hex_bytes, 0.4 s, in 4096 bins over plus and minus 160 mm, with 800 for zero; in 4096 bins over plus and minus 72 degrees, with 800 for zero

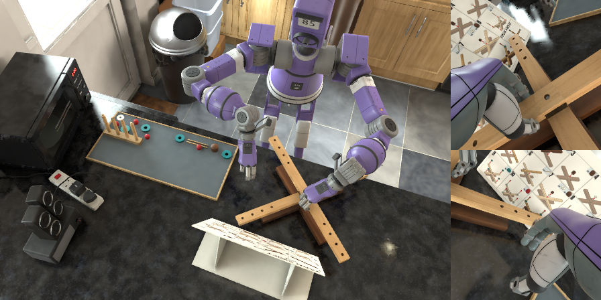R 101 1213 744, 0 100 0, 0 0 -100, 55, tips 15 12 124, 24 82 126, 6 82 126, -10 40 66. L 325 1250 629, -1 100 3, 94 -1 34, 30, tips 16 -23 124, 21 -68 125, 4 -68 125, -12 -67 122. Base. Camera 1345, 1 82 57, 100 -1 0

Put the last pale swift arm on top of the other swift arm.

8008008008008008006DE8008008008008008008008008008008008008037F683A800800800D8B800800800800800800800800800800800800800800800
